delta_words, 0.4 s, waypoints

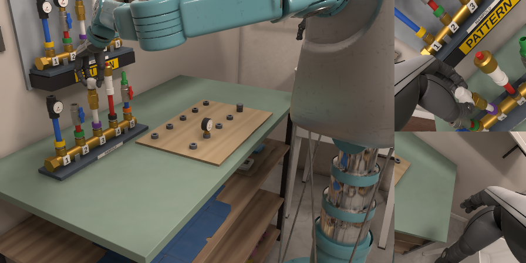R 420 269 1367, 0 100 0, -64 0 77, 96, tips 15 -12 123, 21 106 124, 4 106 125. L -299 312 1008, -2 100 0, 84 2 -55, 25, tips 16 -27 124, 22 -67 126, 4 -67 125. Base. Camera 529, 0 42 91, 100 1 0

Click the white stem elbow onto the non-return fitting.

R right 0 L right 1 down 11 near 1 close 15t503471489i498523491m501510496 B500500500
